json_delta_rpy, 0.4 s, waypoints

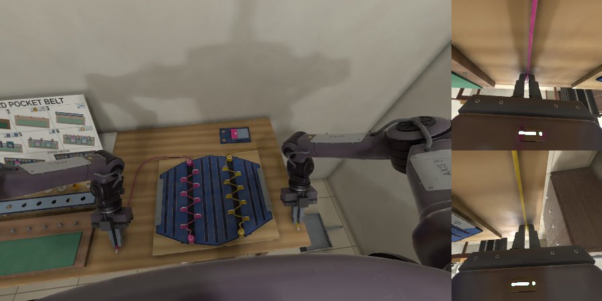R 305 -285 857, -62 2 -79, -3 -100 0, 8. L 304 337 857, -61 6 -79, -10 -100 0, 9. Base. Camera 128 -8 1591, 56 -7 -82, -12 -99 0

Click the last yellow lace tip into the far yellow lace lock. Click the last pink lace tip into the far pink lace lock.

{"right": {"position": {"x": 1.2, "y": 1.1, "z": 8.5}, "rotation": {"roll": 1.2, "pitch": -2.6, "yaw": 1.5}, "grip": 0.00}, "left": {"position": {"x": 1.1, "y": -0.7, "z": 9.5}, "rotation": {"roll": -1.3, "pitch": -2.3, "yaw": -1.0}, "grip": 0.00}, "base": {"forward": 0.1, "left": -0.1, "turn_left": 0.0}}
